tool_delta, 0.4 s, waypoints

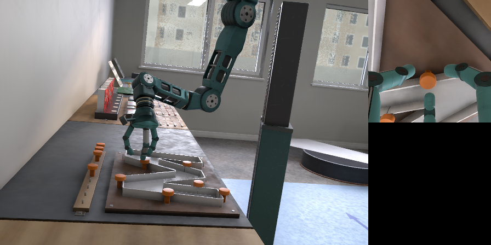R -111 346 1182, -1 100 0, -30 0 95, 52, tips 0 -34 153, 30 17 152, -30 17 152. Base. Camera 422, 2 19 98, 99 -11 0

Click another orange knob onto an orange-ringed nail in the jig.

R602466497500499550501t500500500i500500500m500500500 B500500500
